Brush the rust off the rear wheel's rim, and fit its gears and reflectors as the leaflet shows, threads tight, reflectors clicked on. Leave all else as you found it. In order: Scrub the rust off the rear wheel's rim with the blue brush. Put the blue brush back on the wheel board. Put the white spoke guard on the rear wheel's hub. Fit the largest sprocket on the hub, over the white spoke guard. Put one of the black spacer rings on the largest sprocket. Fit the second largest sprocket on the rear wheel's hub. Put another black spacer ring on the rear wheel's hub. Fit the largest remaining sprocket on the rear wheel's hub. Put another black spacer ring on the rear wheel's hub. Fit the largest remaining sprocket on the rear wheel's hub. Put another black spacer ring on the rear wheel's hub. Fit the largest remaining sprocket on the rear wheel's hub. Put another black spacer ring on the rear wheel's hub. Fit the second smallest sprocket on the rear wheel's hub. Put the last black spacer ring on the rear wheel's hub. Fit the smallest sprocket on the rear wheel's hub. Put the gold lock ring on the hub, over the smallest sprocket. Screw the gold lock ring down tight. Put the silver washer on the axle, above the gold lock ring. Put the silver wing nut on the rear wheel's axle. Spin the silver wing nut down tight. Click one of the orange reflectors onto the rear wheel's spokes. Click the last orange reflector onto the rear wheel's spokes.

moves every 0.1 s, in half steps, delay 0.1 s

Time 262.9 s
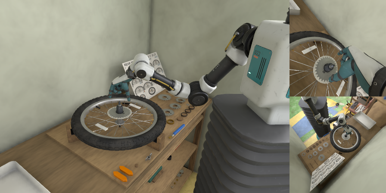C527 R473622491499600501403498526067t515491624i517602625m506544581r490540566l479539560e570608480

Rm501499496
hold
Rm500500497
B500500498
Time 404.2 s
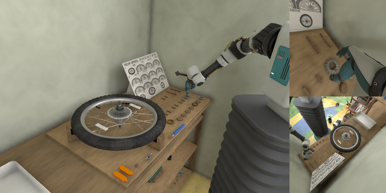C527 R586661596500600501520499598076t515501624i524592626m506592625r490540566l479539559e634562533

R500518496
R502524495
R500520496
R499518496
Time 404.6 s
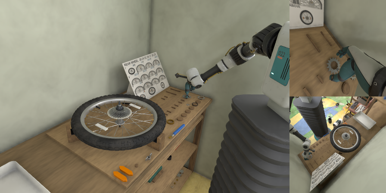C527 R586666596500600501520499598076t515501624i524592626m506592625r490540566l479539559e636572529

R500516496
R500508496
hold
hold
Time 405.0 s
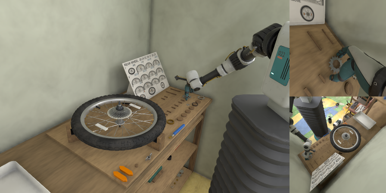C527 R586668596500600501520499598076t515501624i524592626m506592625r490540566l479539559e635576527

Rt500507500i500495500m500494500
Rt500513500i500489500m500488500
Rt500513500i500489500m500488500
Rt500505500i500491500m500495500
Rt500502500i500501500m500499500
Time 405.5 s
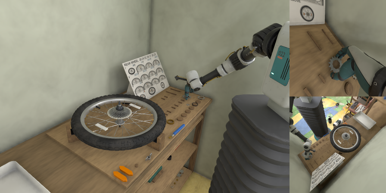C527 R586668596500600501520499598059t515509624i524583626m506583626r490540566l479539559e635576527

Rt500507500i499500500m500498499r500500499l500501499
Rt501511500i499499500m500496499r500500497l501500497
Rt500510500i500497500l501501497
R499492498i500496499m500495499r500500497
R497476497r500500497l501501498
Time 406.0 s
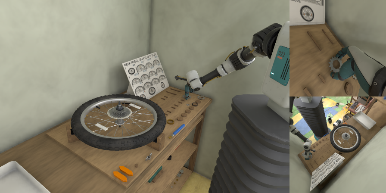C527 R586668596500600501520499598059t515511625i524584626m506584625r490540563l479539557e635576527

R493460494i500496500l500500498
R477454485500494500500r500500497l500500498
R457458478497486499500
R431462467496478500500r500501497l500501498
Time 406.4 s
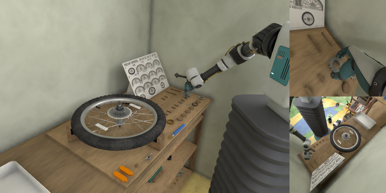C527 R583662595500600501517499598058t515510625i524584626m506584625r490540560l479540554e634564532

R414468457496474500500
R407470449496470500500
R408472446496468500500r499501498l500501498
R410470441497468499500
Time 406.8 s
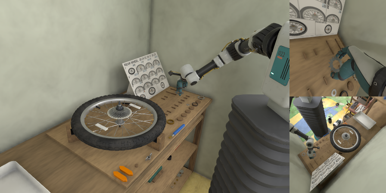C527 R565656586501600498498502600058t515510625i524583626m506584625r490541558l479541553e630565533

R415470437500470500500
R416468434500470500500i499497500r500502499
R420468433500472500500
R421466430501472502500
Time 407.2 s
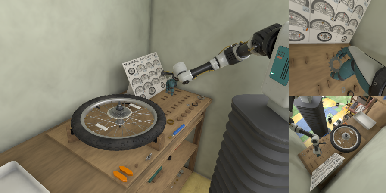C527 R547650573502600498475503597058t515510625i524584626m506584625r490542556l478542551e626574529

R422466428501474502500
R424466427501474502500
R426464426503476501500
R428464427503478501500
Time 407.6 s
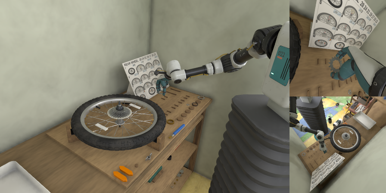C527 R531643558501600499457502590058t515510625i524584626m506584625r490543556l478542551e620585522

R427464424501476502500
R429464423501476502500
R430464422501478502500
R432466421501478502500
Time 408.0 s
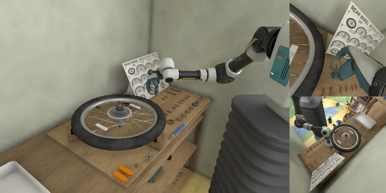C527 R515636543500600500443500582058t515510625i524584626m506584625r490543556l478542551e608596510

R432468420499478503500
R432468420499476503500
R433470419499476503500
R433472419501476502500
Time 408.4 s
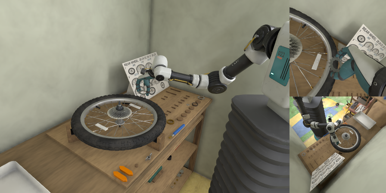C527 R500630526499600500430500571058t515510625i524584626m506584625r490543556l478542551e594602496

R435474418500474500500
R434474414500472500500
R436476416501472502500
R438480415501472502500
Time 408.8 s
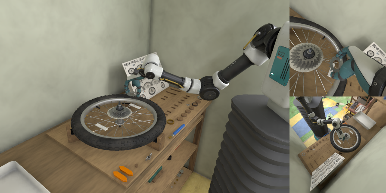C527 R486625509499600500417500556058t515510625i524584626m506584625r490543556l478542551e581602481

R440484414503472501500
R453500430503476501500
R467516451501482502500
R486530475
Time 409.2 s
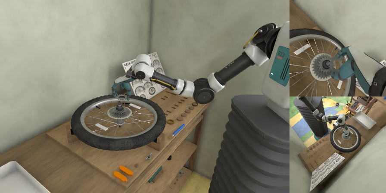C527 R474625493499600501408499540058t515510625i524584626m506584625r490543556l478542551e573600470

R499534492
R504522499
hold
hold
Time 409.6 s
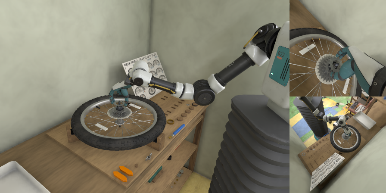C527 R473630491498600500407498538058t515510625i524584626m506584625r490543556l478542551e574601469

hold
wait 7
R504498500
hold
R504498499
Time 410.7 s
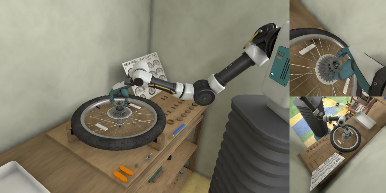C527 R473631491498600500407498538058t515510625i524584626m506584625r490543556l478542551e574601469

hold
hold
R504506499499498498500
R504514500497498499500
R503514501496500500500
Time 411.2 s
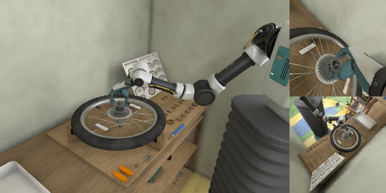C527 R474632491499600500407499537058t515510625i524584626m506584625r490543556l478542551e574601469

R502508499
R501504497
R503504497
hold
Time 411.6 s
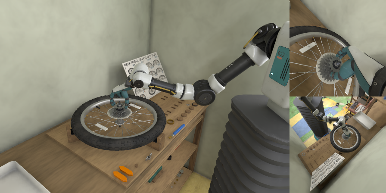C527 R474635492499600498407500537058t515510625i524584626m506584625r490543556l478542551e574601470

hold
hold
Rt501504500i500498500m500497500
Rt500499500i500499500m500499500
Rt500498500i500502500m500502500
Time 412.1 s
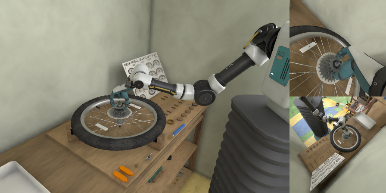C527 R474635492499600498407500537059t515510625i524584626m506584625r490543556l478542551e575601470

Rt500496500i500504500m500504500
Rt500492500i500508500m500508500r500499502l500499501
Rr500497503l501497503
Ri500504500m500504500r500499505l501498505
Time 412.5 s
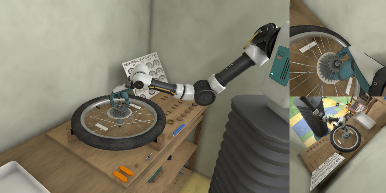C527 R474635492499600498407500537071t515504625i524590626m506590625r490542557l478541551e575601469

Rr500499503
R502488499r500501505l500500502
R502474499r500499505l500500502
R502460499
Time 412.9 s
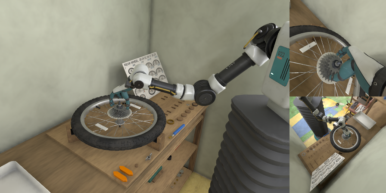C527 R474634492499600498407500537076t515501625i524592626m506592625r490541562l479539556e574601470

R501448497r500499503l500500502
R501448497l500500502
R501456497
R504474499l501500502
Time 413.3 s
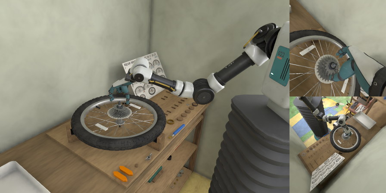C527 R474625491499600498407500537076t515501625i524592626m506592625r490540566l478539558e572599470

R502486499
hold
hold
hold
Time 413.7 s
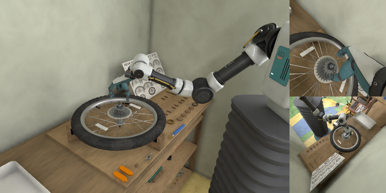C527 R474623492499600498407500537076t515501625i524592626m506592625r490540566l479539560e572599471

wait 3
R501514497502486499500t500511500i500489500m500488500
R501532497504472499500
R502540499502470499500t500510500i500490500m500488500
R499536498502474499500t500509500i500489500m500488500
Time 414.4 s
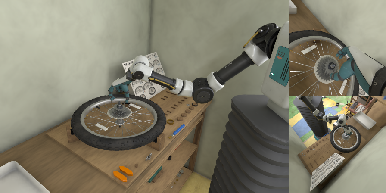C527 R473627492500600500403500525057t515510625i524583626m506582625r490540566l479539560e573600473

R501526497502484499500t500509500i500489500m500495500
R501514497t500509500i500494500m500495500
R503510497t500501499i500497499m500497499
R503508497t501509498i499493498m500491498r500500498l500500498
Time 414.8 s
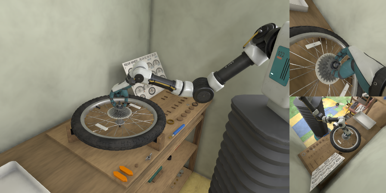C527 R473633492501600500401501516038t515520625i524573626m506574625r490540566l479539560e574600473

Rt500503499i500497499m500498499r500500499l500500499
R502498499t501513498i499494499m500496499r500500498l500500498
Rt500501501i500501501m500500501r500500501l500500501
Rt499497501i500503501m500502501
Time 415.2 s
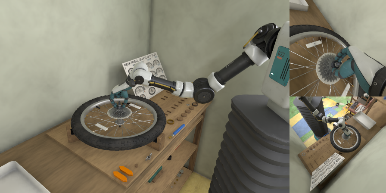C527 R473635492501600500401501516027t516526623i523567624m506569624r490540565l479539558e574600473

R501494497i501504501
R501484497t499496500
R501470497t500499500
R502456499
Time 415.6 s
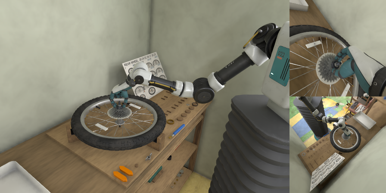C527 R473633491500600500401500516034t515522624i524571625m507571625r490540566l479539559e574600473

R504452499
R504456499
R504468499
R501482497
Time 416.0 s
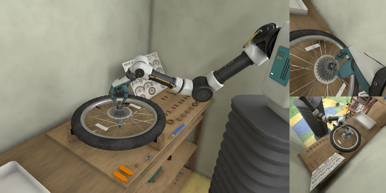C527 R473624492500600500401500516034t515522624i524571625m507571625r490540566l479539560e572598474

R501492497
hold
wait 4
R502488499t500491500i500509500m500509500
R501482497
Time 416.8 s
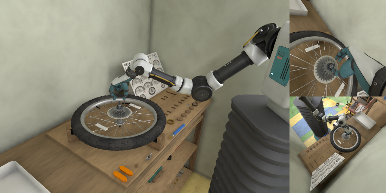C527 R473623492500600500401500516034t515522624i524571625m507571625r490540566l479539560e572598474

R501484497
hold
hold
hold
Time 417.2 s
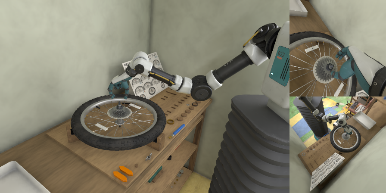C527 R473621492500600500401500516052t515513624i524580625m507580625r490540566l479539560e571598474

B500500499
B500500490
B499501473
B499501456
B499501445
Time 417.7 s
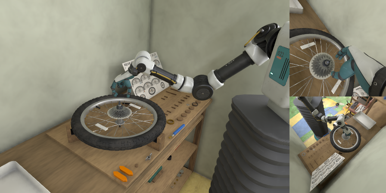C527 R479621502501600500403500523052t515513624i524580625m507580625r490540566l479539560e577598478

B499501440
B499502443
B499501453
B500501470
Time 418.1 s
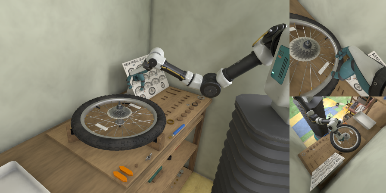C527 R497621525500600500408500539052t515513624i524580625m507580625r490540566l479539560e589598485

hold
hold
hold
hold
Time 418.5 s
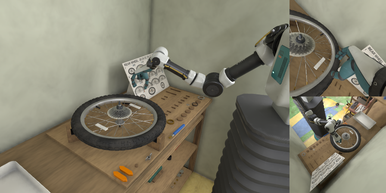C527 R499621528500600500409500540052t515513624i524580625m507580625r490540566l479539560e590598486

hold
R521502505500504500500
R539512513500510500500
R564522523500518500500
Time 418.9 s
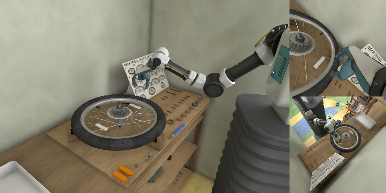C527 R503623529501600500410500543052t515513624i524580625m507580625r490540566l479539560e594599487

R582528531501522502500
R593532536500524500500
R594534537500524500500
R593534536500526500500
